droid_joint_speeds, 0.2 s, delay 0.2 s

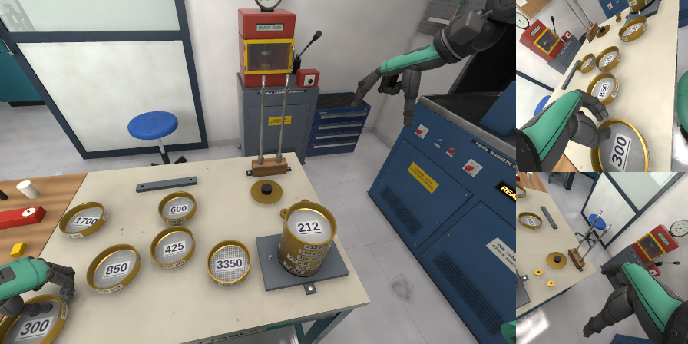R joints 57 62 -16 96 81 -92 -10, 514 -366 1108, -1 -1 -100, 87 48 -1, 96, tips 15 -12 123, 24 105 124, 6 106 125, -10 40 66, -21 39 60. L joints 40 104 -69 122 116 -23 -50, 345 347 836, 1 -1 -100, -71 70 -1, 18, tips 15 -31 124, 24 -64 125, 7 -63 125, -10 -40 66, -22 -39 60. Torso joints 261. Base. Camera 132 -16 1321, 72 -15 -68, -18 -98 2

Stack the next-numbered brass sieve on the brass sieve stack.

[0.00, 0.00, 0.00, 0.00, 0.00, 0.00, 0.00, 0.00, 0.000, 0.000, 0.000, 0.000, 0.000, 0.000, 0.000, 0.000, 0.000, 0.000, 0.000, 0.000, 0.000, 0.000, 0.000, 0.00, 0.00, 0.00, 0.00, 0.00, 0.00, 0.00, 0.97, 0.008, -0.052, -0.020, -0.003, 0.012, -0.007, -0.003, 0.014, -0.012, 0.004, 0.000, -0.017, -0.002, 0.000, -0.012, 0.000, 0.000, 0.000, 0.00]
